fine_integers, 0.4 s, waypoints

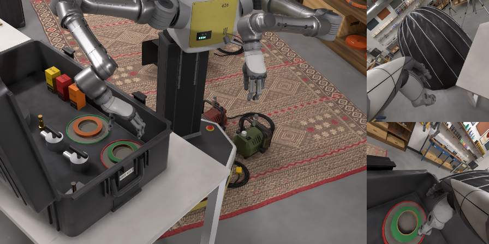R 469 -532 188, 3 3 -100, 61 79 4, 88, tips 10 -2 135, 25 102 136, 7 103 136, -11 105 131. L 560 -94 298, 4 -1 -100, -98 20 -4, 45, tips 14 -20 134, 26 -81 135, 6 -81 135, -11 -43 71. Camera 1631 -963 1316, -65 37 -66, 44 89 7
46929,-53162,18755,10134,29537,609,8845,992,-181,13485,2494,10226,13573,659,10342,13562,-1132,10518,13134,55975,-9442,29818,-19639,24139,-507,4467,1354,-1983,13396,2557,-8068,13522,635,-8073,13531,-1105,-4342,7103

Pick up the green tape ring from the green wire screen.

46634,-53236,18102,10268,29496,622,7690,928,635,13476,2501,10088,13593,659,10416,13460,-1132,10818,13034,55938,-9431,29861,-19639,24142,-509,4124,1374,-2310,13396,2556,-7869,13521,636,-7910,13533,-1107,-4343,7095
